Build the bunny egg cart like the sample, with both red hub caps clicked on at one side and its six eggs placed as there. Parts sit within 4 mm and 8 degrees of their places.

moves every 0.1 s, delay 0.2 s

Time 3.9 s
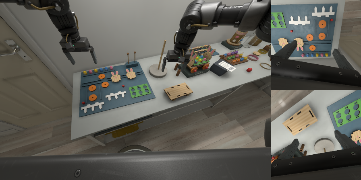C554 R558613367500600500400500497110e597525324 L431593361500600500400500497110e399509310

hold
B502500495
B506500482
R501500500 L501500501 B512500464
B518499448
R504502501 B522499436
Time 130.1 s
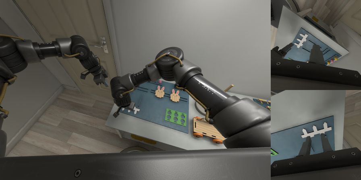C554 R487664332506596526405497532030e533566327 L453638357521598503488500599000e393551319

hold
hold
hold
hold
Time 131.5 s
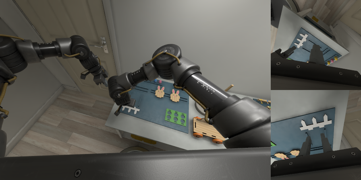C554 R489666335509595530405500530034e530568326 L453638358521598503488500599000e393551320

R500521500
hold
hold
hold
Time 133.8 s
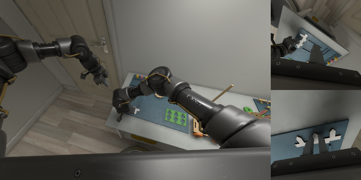C554 R489687335511594533405500530015e529584321 L453638357521598503488500599000e393551319

R500494500
R500483500
R500475500
R500474500
R500482499
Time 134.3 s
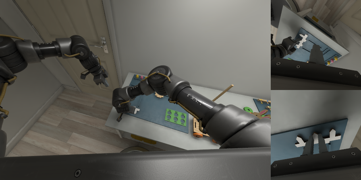C554 R489683335510594533405500530015e529581322 L453638357521598503488500599000e393551319

R500490500
hold
hold
hold
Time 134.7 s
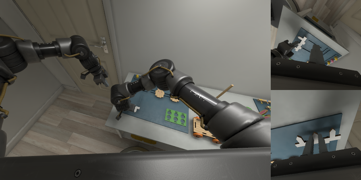C554 R489677335510594533405500530015e530577324 L453638357521598503488500599000e393551319

hold
B500500493
B500500481
R501500500 L501500500 B500500466
L503500501 B500500453
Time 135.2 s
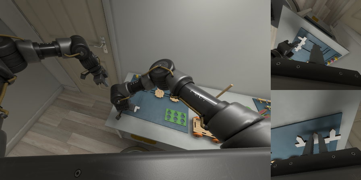C554 R489677335511594533405500530015e530577324 L453638358521598503488500599000e394551320

R503500500 B500500441
B500500432
R502500500 B500500426
L501499499 B500500421
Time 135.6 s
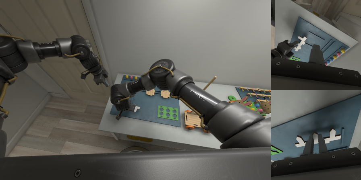C554 R489677335511594533405500530015e530577323 L453638358521598503488500599000e393551319

B500500420
B500500421
L501500500 B500500424
B500500432
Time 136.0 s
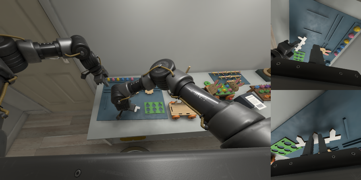C554 R489677335511594533405500530015e530577323 L453638357521598503488500599000e393551319

B500500440
L498500499 B500500452
B500500465
R498500500 B500500479
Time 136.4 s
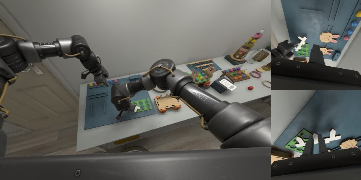C554 R489677335510594533405500530015e530577324 L453638358521598503488500599000e393551320

L498499499
R498500499 L498499499
R499499499
hold
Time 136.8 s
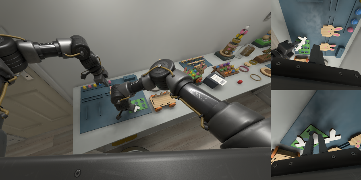C554 R489677335510594533405500530015e530577323 L453638357521598503488500599000e393551319

hold
L501500500
hold
hold
